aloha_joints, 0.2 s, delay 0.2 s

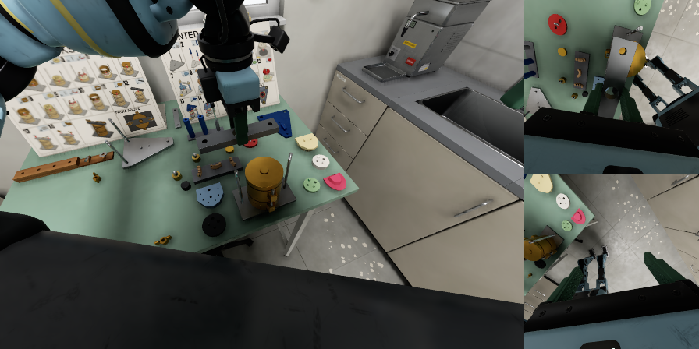R joints 11 136 35 105 137 -91 35, 395 -308 1233, 0 0 -100, 0 -100 0, 110. L joints 131 28 -84 106 -71 99 20, 427 92 1115, 0 0 -100, -87 -50 0, 32. Torso joints 437. Base. Head 8 54. Camera 170 10 1338, 58 8 -81, 14 -99 0
[2.282, 0.497, -1.473, 1.854, -1.240, 1.725, 0.347, 0.29, 0.187, 2.377, 0.614, 1.832, 2.398, -1.594, 0.619, 1.00, 0.437, 0.000, 0.000, 0.000, 0.141, 0.941]

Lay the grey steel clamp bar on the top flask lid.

[2.246, 0.373, -1.514, 1.842, -1.294, 1.648, 0.442, 0.20, 0.192, 2.378, 0.616, 1.831, 2.400, -1.596, 0.621, 1.00, 0.436, 0.000, 0.000, 0.000, 0.138, 0.940]
